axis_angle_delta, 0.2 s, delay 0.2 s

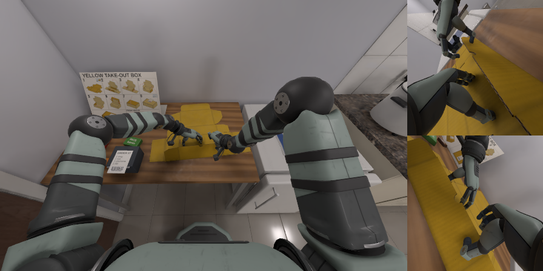R 535 -50 48, 19 11 -98, 84 49 22, 32, tips 13 9 91, 13 69 92, 5 37 62, -9 34 55. L 562 65 13, -1 -2 -100, -18 98 -2, 81, tips 13 6 103, 18 -89 104, 4 -91 105, -11 -90 102. Base. Head 0 52. Camera 126 1 633, 62 0 -78, 0 -100 0

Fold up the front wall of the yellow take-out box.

right position: 1.1 0.2 -0.3; rotation: 0.00 0.03 1.00 2.0; gripper: 3.1; thumb: -0.1 0.0 0.0; index: 0.0 0.0 0.0; middle: 0.0 0.0 0.0; ring: 0.0 0.0 0.0
left position: -0.4 0.2 -1.2; rotation: 0.64 0.76 -0.11 1.5; gripper: 8.0; thumb: 0.2 0.0 0.0; middle: 0.1 -0.4 0.0
base: 0.0 0.0 0.0
head: -0.1 -0.2
